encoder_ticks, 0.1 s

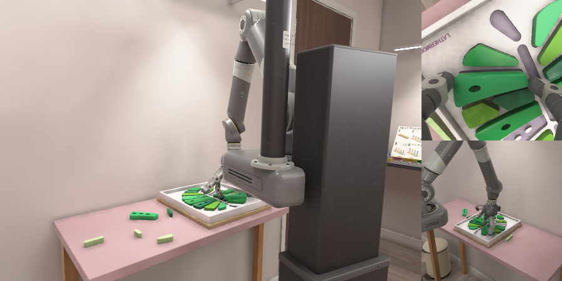R joints 7 35 1 126 -7 34 -90, 436 -35 911, -16 4 -99, 27 96 0, 98, tips 0 -62 177, 30 127 155, 0 59 178, -30 125 157. Torso joints 858. Base. Camera -535 515 1259, 91 -41 -12, -41 -91 1
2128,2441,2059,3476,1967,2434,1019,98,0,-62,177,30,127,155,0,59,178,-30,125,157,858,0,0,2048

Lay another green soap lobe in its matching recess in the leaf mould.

2120,2449,2055,3477,1966,2423,1030,83,0,-58,177,30,127,155,0,54,178,-30,127,154,858,0,0,2048
